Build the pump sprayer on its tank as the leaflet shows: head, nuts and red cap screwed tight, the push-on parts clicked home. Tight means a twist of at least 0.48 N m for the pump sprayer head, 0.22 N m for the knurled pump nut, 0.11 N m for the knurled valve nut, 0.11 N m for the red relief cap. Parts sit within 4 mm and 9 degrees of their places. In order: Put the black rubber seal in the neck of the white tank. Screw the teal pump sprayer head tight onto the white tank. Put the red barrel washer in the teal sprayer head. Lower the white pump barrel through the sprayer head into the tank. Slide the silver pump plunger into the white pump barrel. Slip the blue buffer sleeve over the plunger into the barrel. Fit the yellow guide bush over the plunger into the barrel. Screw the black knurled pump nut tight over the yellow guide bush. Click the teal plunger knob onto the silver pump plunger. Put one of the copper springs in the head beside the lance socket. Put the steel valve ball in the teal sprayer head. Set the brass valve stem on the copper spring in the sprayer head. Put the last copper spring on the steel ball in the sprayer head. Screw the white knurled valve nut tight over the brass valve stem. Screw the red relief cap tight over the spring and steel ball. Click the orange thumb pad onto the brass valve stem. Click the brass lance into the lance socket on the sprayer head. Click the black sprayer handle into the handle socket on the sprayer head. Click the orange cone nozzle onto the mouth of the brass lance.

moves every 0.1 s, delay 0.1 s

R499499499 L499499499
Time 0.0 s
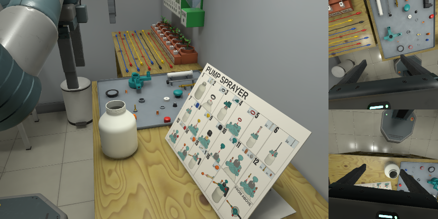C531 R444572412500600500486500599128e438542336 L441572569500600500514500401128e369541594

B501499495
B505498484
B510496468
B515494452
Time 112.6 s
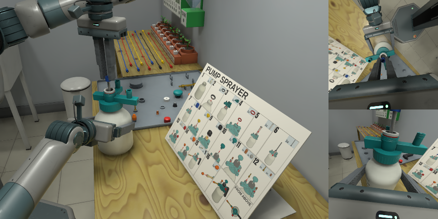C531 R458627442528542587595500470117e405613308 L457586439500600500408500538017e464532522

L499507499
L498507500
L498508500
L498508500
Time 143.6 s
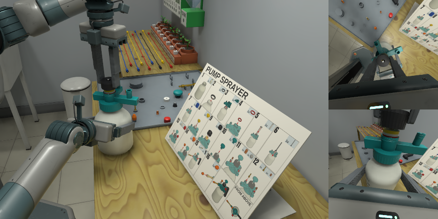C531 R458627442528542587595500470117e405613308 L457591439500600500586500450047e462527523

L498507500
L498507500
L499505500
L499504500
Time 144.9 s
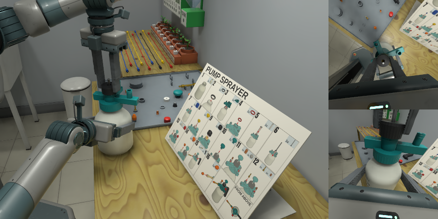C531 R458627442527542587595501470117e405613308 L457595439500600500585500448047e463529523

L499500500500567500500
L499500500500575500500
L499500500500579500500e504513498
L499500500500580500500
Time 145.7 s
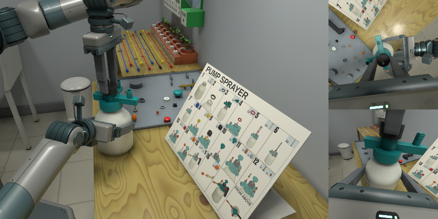C531 R458627442528541587595501469117e405613308 L457595439500600500456500410047e465537523

L500500500500580499500e504515496
L499500500500581499500
L499500499500581499500
L499500499500581499500
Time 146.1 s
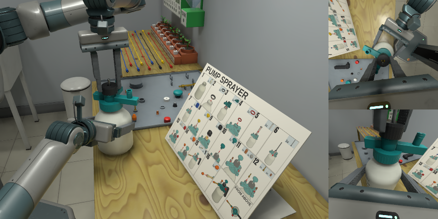C531 R458627442528541587595501469117e405613308 L457595439500600500404500474047e466542522

L499500499500581499500e503513497
L500500499500581499500
L499500499500581499500
L499500499500581499500
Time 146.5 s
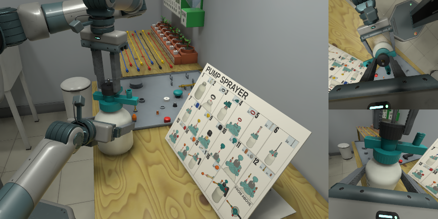C531 R458627442528541587595500469117e405613308 L457595439500600500417500555047e467546521

L499500499500581499500
L499500499500581500500
L499500499500581500500e503514496
L499500499500580500500
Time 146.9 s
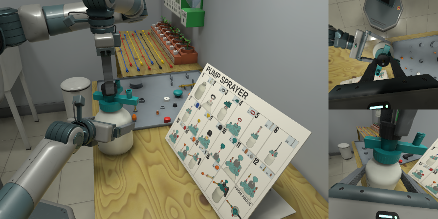C531 R458627442528541587595500469117e405614308 L457595439500600500487500599047e468550519

L499500499499580500500
L499500499499581500500
L499500499500580500500e502511498
L498500499500574500500e499494504
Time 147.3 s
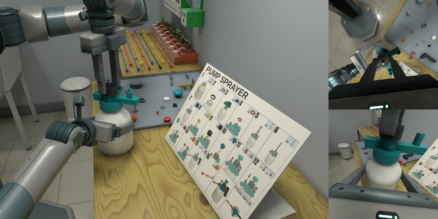C531 R458627442528542587595500469117e405613308 L457595439500600500566500575047e469554518

L498500499500564500500e497482506
L498500500500544500500
L499500500500525500500
L499500500500511500500
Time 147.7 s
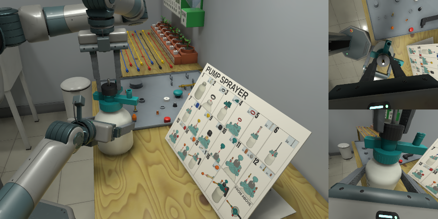C531 R458627442528541587595500469117e405613308 L457595439500600500599500515047e469551519

hold
hold
hold
L499500500500500500514
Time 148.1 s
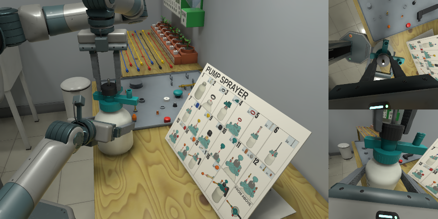C531 R458627442528542587595500469117e405613308 L457595439500600500600500505047e468551519

L499500500500500500510
L499500500500497500500
L499499500500483500500
L499499500500465500500
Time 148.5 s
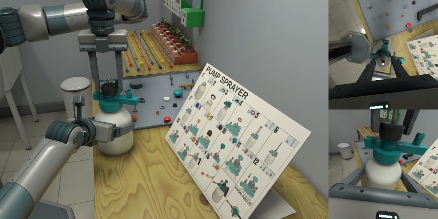C531 R458627442528542587595500470117e405613308 L457595439500600500600500505057e468551519

L499499499500446500500e498490504
L499499499500433500500
L499499500500425500500
L499498500500421500500
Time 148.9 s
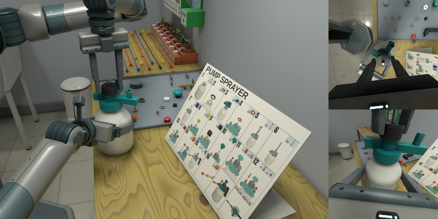C531 R458627442528542587595500470117e405613308 L457596439500600500588500548057e468549520

L499498500500419500500
L498499500500419500500e497487502
L498499499500419499500
L498499500500419499500
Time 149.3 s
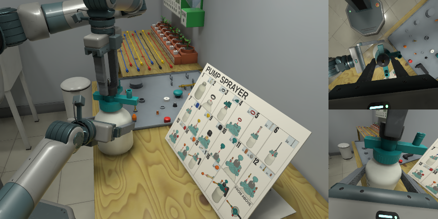C531 R458627442528542587595500470117e405613308 L457595439500600500523500597057e467545521

L499499500500419500500e496485502
L499499500500419500500
L499498500500419500500
L499498500500419500500
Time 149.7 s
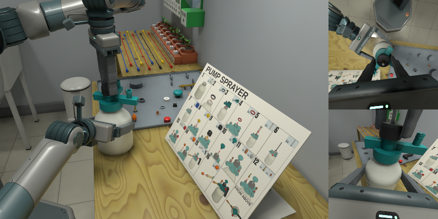C531 R458627442528542587595500470117e405613308 L457595439500600500442500581057e466540522

L499498500500418500500e496484502
L499499500500418500500
L498499500500418500500
L498499500500419500500
